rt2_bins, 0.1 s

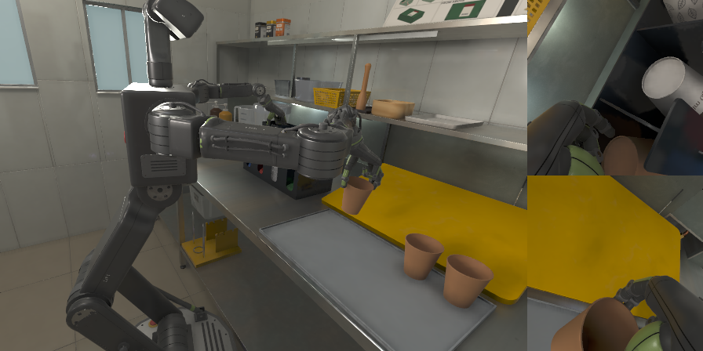R 585 -198 194, -6 -7 -100, 99 -12 -5, 82, tips 14 -3 124, 24 94 125, 6 95 125, -10 41 62, -21 40 57. L 588 512 220, 6 16 -99, -97 22 -3, 47, tips 15 -5 125, 15 -90 126, 6 -43 73, -10 -40 65, -22 -39 59. Base. Camera 23 -849 512, 33 87 -36, 94 -33 6

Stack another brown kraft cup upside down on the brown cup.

0 122 128 135 138 134 120 47 128 128 128 128 128 128 128 128 128 128 128 128 128 128 128 128 128 140 128 128 128 126 128 128 128 128 128 128 128 128 128 128 128 128 128 128 128 128 128 128
